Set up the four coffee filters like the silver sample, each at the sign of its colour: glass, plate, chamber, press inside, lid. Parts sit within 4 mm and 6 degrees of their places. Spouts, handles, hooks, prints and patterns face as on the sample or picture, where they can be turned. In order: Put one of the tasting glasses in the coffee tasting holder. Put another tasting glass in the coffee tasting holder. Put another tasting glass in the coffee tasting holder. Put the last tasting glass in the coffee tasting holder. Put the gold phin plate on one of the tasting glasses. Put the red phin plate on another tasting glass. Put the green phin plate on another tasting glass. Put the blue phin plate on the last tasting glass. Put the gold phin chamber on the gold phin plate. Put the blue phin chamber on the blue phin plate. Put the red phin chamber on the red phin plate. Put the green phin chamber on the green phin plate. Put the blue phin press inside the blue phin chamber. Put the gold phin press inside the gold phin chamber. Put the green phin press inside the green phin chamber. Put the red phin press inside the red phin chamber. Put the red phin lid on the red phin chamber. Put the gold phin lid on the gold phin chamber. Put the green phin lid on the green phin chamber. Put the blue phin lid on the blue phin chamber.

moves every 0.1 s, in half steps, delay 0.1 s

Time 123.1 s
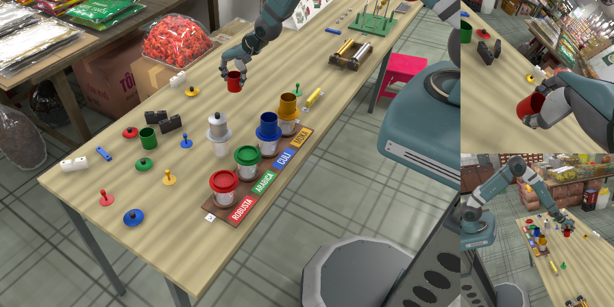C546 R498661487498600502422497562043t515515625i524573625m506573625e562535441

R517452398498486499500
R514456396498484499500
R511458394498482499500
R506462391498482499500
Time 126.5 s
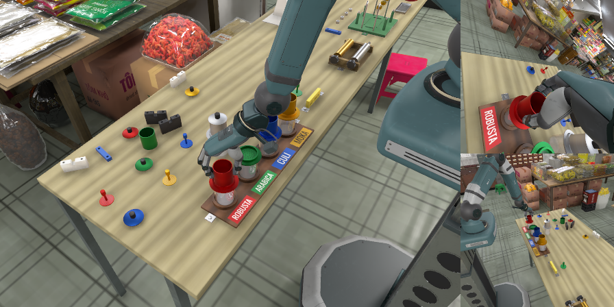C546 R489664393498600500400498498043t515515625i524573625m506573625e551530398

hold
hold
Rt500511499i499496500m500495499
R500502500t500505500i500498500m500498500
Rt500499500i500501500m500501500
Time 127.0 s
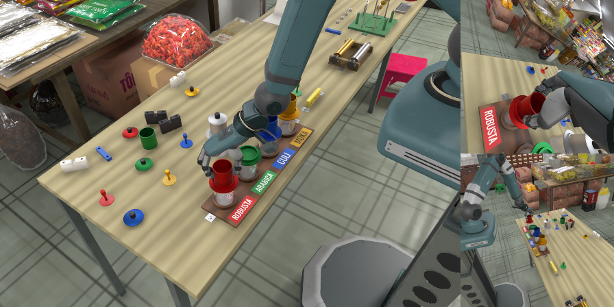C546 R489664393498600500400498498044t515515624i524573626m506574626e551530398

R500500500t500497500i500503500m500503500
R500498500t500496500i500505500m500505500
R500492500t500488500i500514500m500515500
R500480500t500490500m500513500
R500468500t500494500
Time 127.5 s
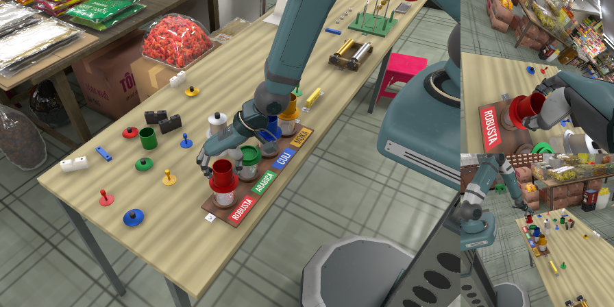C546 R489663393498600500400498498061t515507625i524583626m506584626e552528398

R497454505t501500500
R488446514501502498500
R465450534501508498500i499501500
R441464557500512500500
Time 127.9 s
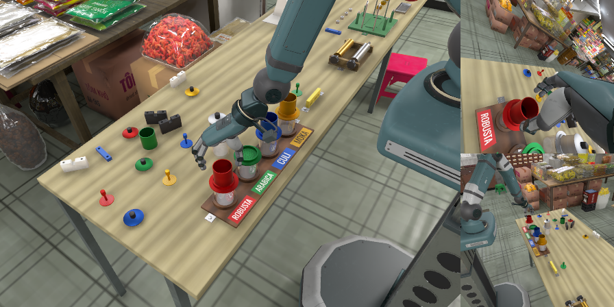C546 R487653394498600500400498499069t515505625i524588625m506589626e558523399

R422486573500516500500
R417506582500516500500
R417518584500514500500
R417524584500514500500
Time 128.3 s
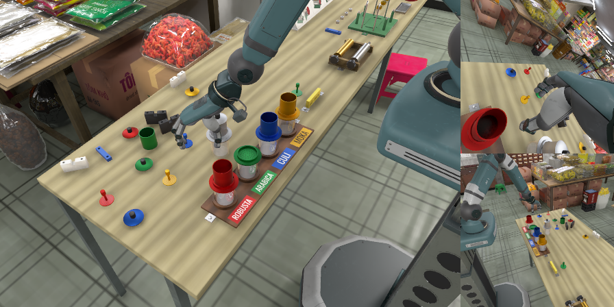C546 R471652409499600500400499510069t515505625i523589626m506589626e552529406

R417530584502512501500
R418536583501512503500
R420538581501512503500
R421540579501510503500
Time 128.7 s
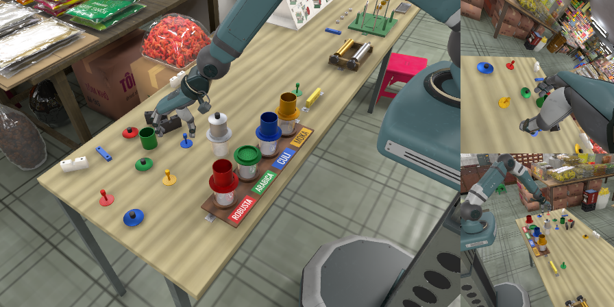C546 R454658425499600500402499519069t515505625i523589626m506589626e542543413

R421544579502510501500
R422548578502508501500
R424550574501508503500
R430548569501508503500
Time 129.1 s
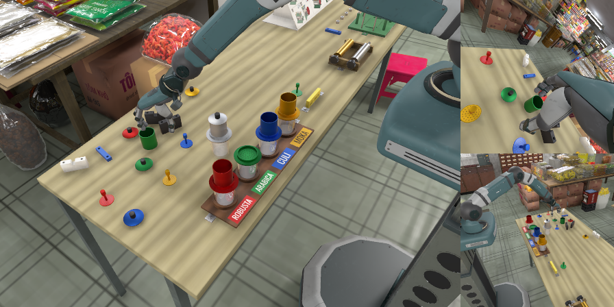C546 R438667441500600500403500525069t515505625i523589626m506589626e535565420

R450542550
R468534534
R484520516501502503500
hold
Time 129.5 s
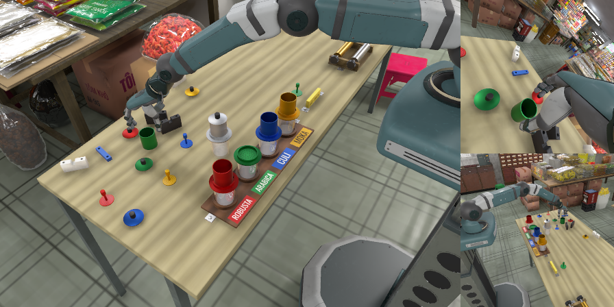C546 R429675450499600501404499528069t515505625i523589626m506589626e533582423

hold
hold
R500516500t500504500i500496500m500495500
R502534501
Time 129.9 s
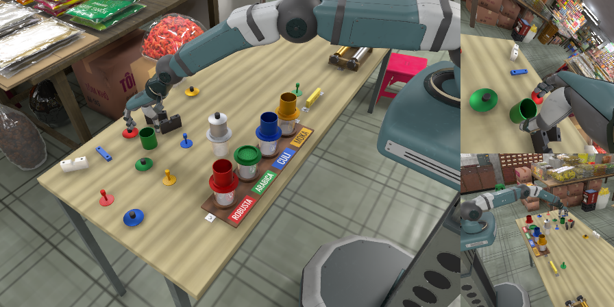C546 R428675450498600500404498529069t515505625i523589626m506589626e533583423

R503546499t500504500i500496500m500495500
R500542500t499504500i500496500m500495500
R501532498t499504500i500495500m500495500
R500520500t500504500m500495500
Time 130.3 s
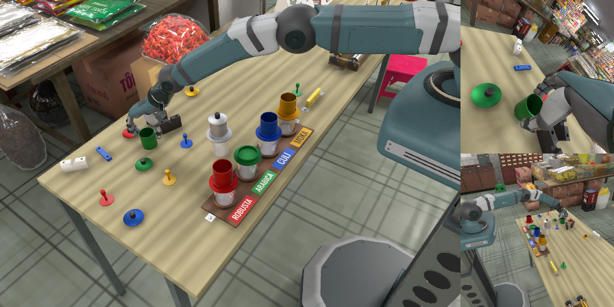C546 R429684450499600500404499529058t515510625i523583626m506582626e533591423

R500508500t500504500i500495500m500494500
Rt500504500i500495500m500494500
Rt500504500i500495500m500494500
Rt500504500i500495500m500494500
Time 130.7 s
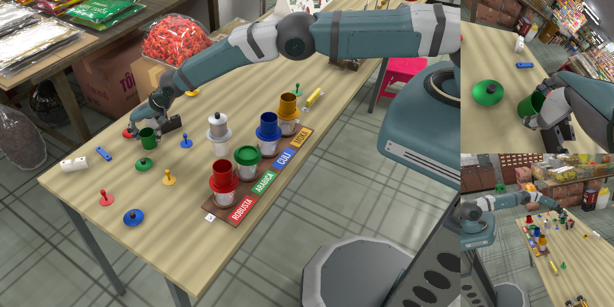C546 R429686450498600500404498529047t515514625i523577626m506576626e533592423

Rt500499500i500495500m500499500
Ri500495500m500500499
Rt500503500i500499500m500497499
Rt501509499i500499499m500495498
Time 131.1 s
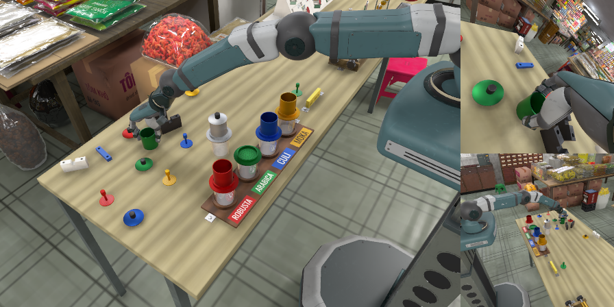C546 R429686450498600500404498529046t515513625i524573626m506574626e533592423

R501498498t501514498i500497499m500493498
R506480492500498500500
R516462479i500495499
R537456455500494500500
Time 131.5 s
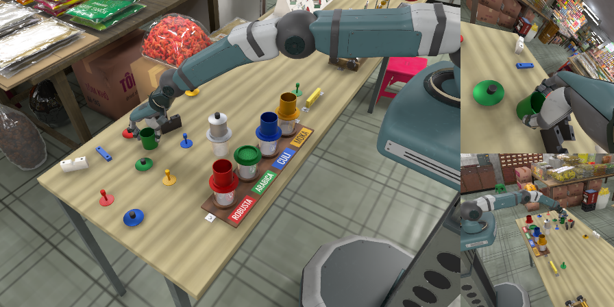C546 R429683449498600501404498528043t516516624i524574625m506573625e533585423

R557462432500492500500m500493499
R572470421501490498500
R579480421499490497500
R586488425499492497500
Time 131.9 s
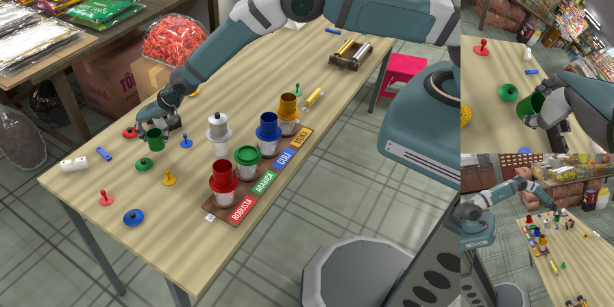C546 R441676436498600501403498522042t516516624i524573625m506573626e535562417

R590490430498492499500
R594484438498494499500
R597478445498494499500
R599468456
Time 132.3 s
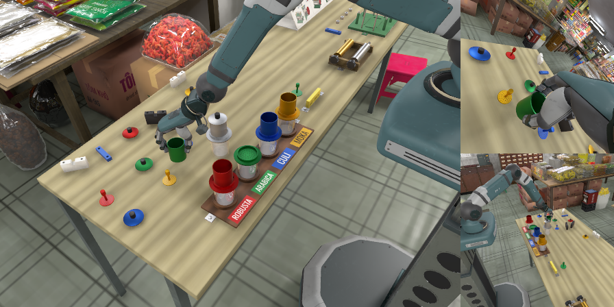C546 R460673423498600500402498518042t516515624i524573625m506573626e540546412

R598458464499496497500
R595448472
R594442478
R594438486
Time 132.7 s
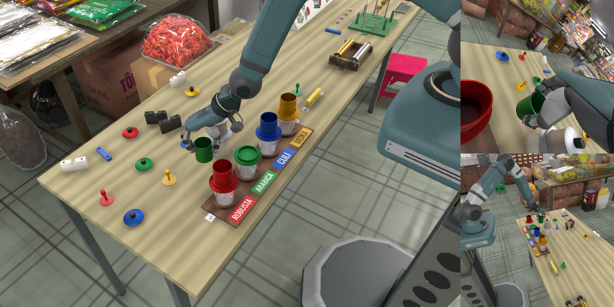C546 R480664416498600500401498515042t516515624i524573625m506573626e551531409

R594442493
R590466498500502500500
R583494502498504499500
R558518503499504497500
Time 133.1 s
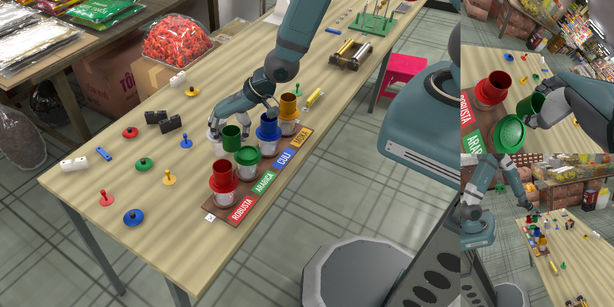C546 R499654414498600501401497516042t516515624i524573625m506573626e562520408

R532530502
R512522503
R503508502
hold
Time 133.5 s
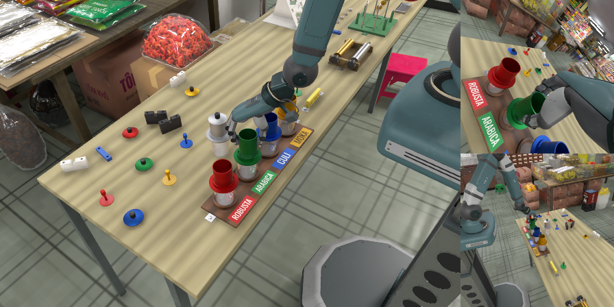C546 R505659415499600501402499518042t516515624i524573625m506573626e560522409

R500500500
hold
R498506503
R498512503
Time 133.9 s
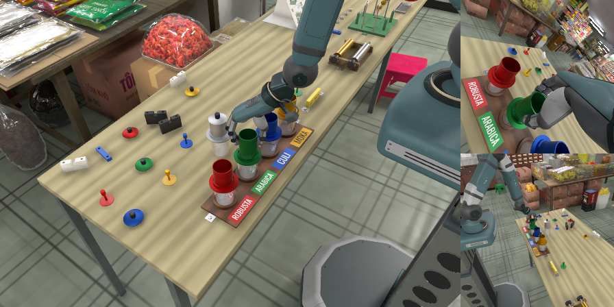C546 R505659415499600500402499518042t516515624i524573625m506573626e559522409

R498518503
R499520502
R500518500
R500512500
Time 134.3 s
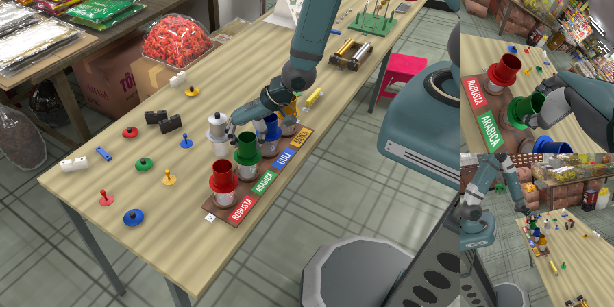C546 R505663415499600501402499518042t516515624i524573625m506573626e556525410

R500506500
hold
hold
hold
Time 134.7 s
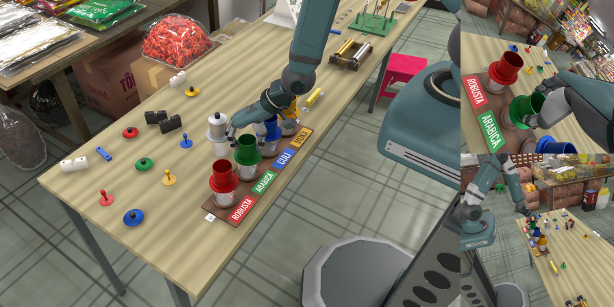C546 R505664415499600501402499518042t516515624i524573625m506573626e556526410

R500502500499502502500t500506500i499498500m500496499
Rt499500500i500499500m500499500
R500502500500500500500t500498500i500502500m500502500
R502500501t500496500i500504500m500505500
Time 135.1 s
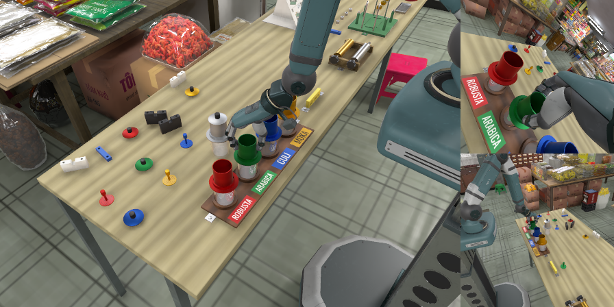C546 R505664415498600500402498518044t515514625i524573625m506573626e555526410

R500496500t500491500i500512500m500514500
R500490500t500489500i500514500m500516499
R500480500t500494500m500511499
R502470501
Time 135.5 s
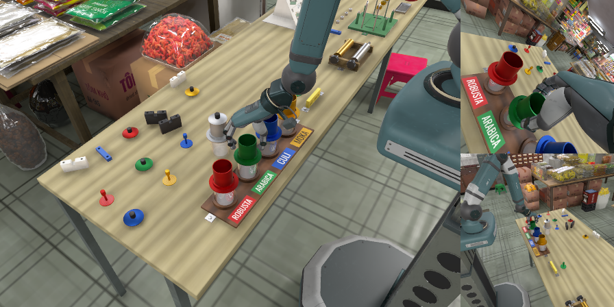C546 R505663415499600500402498518067t515505625i524586625m506587625e557525410

R500464500
R500464500m500499500
R500468500
R500474500
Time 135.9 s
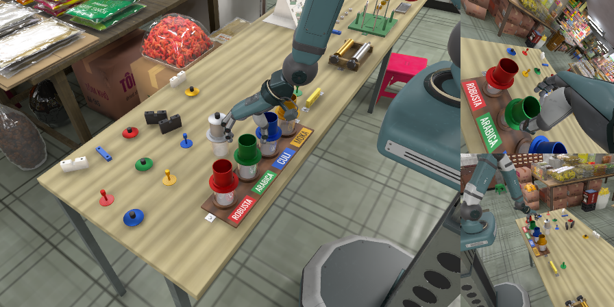C546 R505656415498600500402498518070t515504625i524589625m506589625e563519408

R500484500
hold
hold
hold
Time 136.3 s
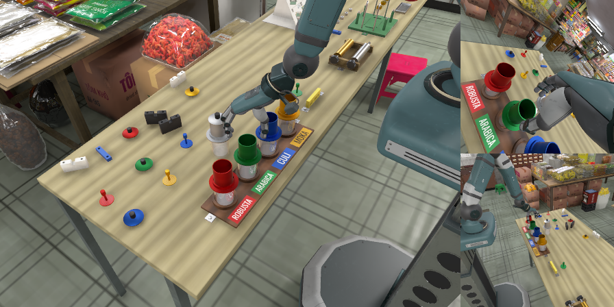C546 R505653415499600500402498518069t515504625i524589625m506589625e565518408

Ri499501500m500499500
Rt500496500i498505501m499489498
Rt500490500i495511500m499467482
Rt500486499i494511500m499460463
Rt500487498i494511498m500468458
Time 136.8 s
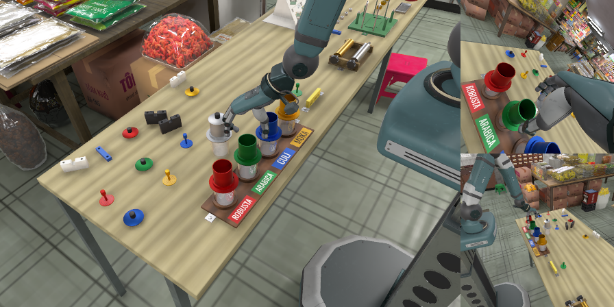C546 R505653415499600500402498518068t515495625i520600626m505557607e565518408

Ri496506498m501486471
Rm501496485
Rt500499500m501500492
hold
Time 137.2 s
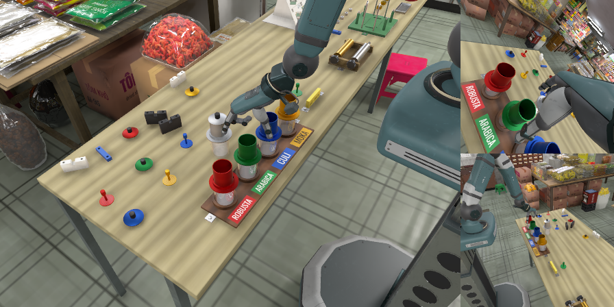C546 R505653415499600500402498518072t515488623i516605624m506543576e565518408

Rm500500498
R493500503499500497500t500512502i499486502
R470496509498502492500i499482497
R443492517496502485500t500513501i500484496
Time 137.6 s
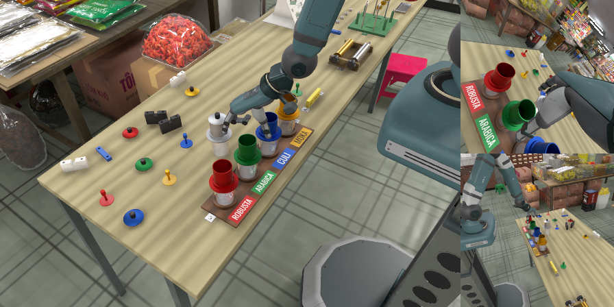C546 R503653416501600500402501518057t515496625i515593625m506543574e564518408

R418492529496504481500t500509497i500487485
R405494542497504483500t500509492i501489486
R401500552498506489500t500511485i501490489
R403506558499508497500t500510485i501490496
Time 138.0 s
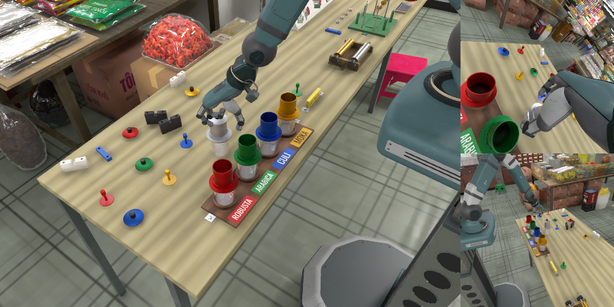C546 R487652422512599497403512521038t516508620i516578610m506543574e560522410

R411516565500508500500t501511489i501496499
R419526571502508501500t501508496i500499499
R428540575502510501500t500502499i500497499m500500499
R438554574501510503500t500504499i500497500m500501500
